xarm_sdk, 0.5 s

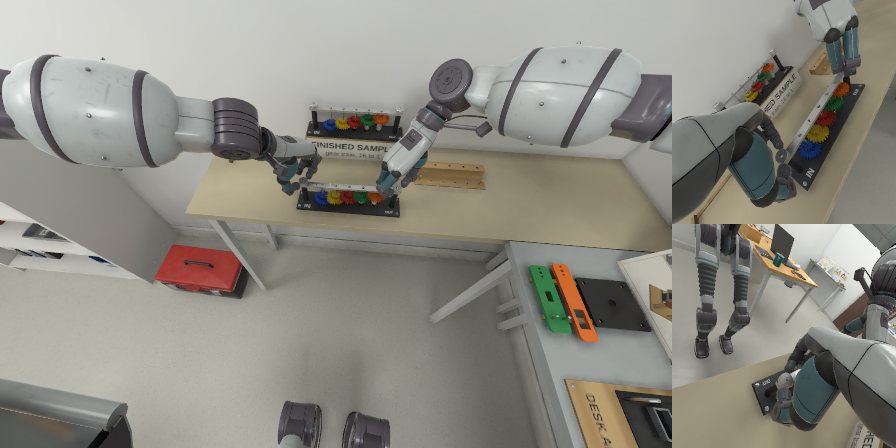R 651 -79 77, 0 1 -100, -67 74 1, 15, tips 24 33 133, 26 83 136, 9 54 93. L 636 167 78, 0 0 -100, -89 46 0, 15, tips 24 -33 133, 26 -83 135, 9 -54 93. Base. Camera 205 10 578, 53 8 -84, 15 -99 0
right.set_servo_cartesian([650.8, -78.7, 76.6, 179.6, 0.3, -137.8])
right.set_gripper_position(107)
right.move_thumb(24.0, 33.2, 133.2)
right.move_index(25.9, 82.9, 135.6)
right.move_middle(8.6, 54.3, 92.6)
left.set_servo_cartesian([635.6, 166.8, 77.9, -179.9, -0.1, -117.3])
left.set_gripper_position(108)
left.move_thumb(24.1, -33.1, 132.9)
left.move_index(25.9, -82.8, 135.1)
left.move_middle(8.8, -54.3, 92.8)
base.move(0.0, 0.0, 0.0)

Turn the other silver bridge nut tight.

right.set_servo_cartesian([648.3, -79.4, 75.3, 180.0, -0.1, -83.9])
right.move_thumb(24.0, 32.6, 133.2)
right.move_index(25.9, 83.0, 135.6)
right.move_middle(8.7, 54.3, 92.7)
left.set_servo_cartesian([633.2, 168.0, 77.8, -180.0, -0.1, -63.2])
left.set_gripper_position(111)
left.move_thumb(24.1, -32.9, 132.9)
left.move_index(25.8, -82.8, 135.2)
left.move_middle(8.8, -54.5, 92.0)
base.move(0.1, -0.1, 0.0)
